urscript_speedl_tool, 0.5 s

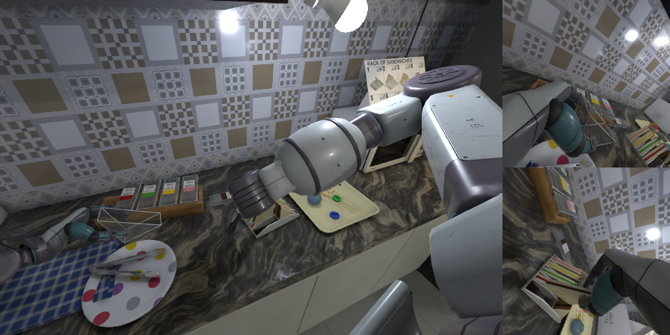R 43 469 498, 53 76 37, -51 -6 86, 6, tips 23 40 153, 24 76 155, 9 56 79. L -397 496 410, 82 46 33, 37 0 -93, 51, tips 23 -23 153, 30 -95 155, 5 -94 155. Base. Head -34 35. Camera 651, 0 57 82, 100 0 0

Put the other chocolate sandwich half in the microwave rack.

speedl(in_tool([0.033, 0.002, 0.076, 0.04, -0.06, 0.09]), a=5) # right
rq_move(255) # right
set_thumb([0.000, 0.000, 0.000]) # right
set_index([0.000, -0.002, -0.003]) # right
set_middle([0.000, 0.000, 0.000]) # right
speedl(in_tool([0.000, 0.000, 0.000, 0.00, 0.00, 0.00]), a=5) # left
rq_move(177) # left
set_thumb([-0.003, 0.000, 0.001]) # left
set_index([0.000, 0.000, 0.000]) # left
set_middle([0.000, 0.000, 0.000]) # left
set_base([0.000, 0.000, 0.000])
set_head([0.00, 0.00])
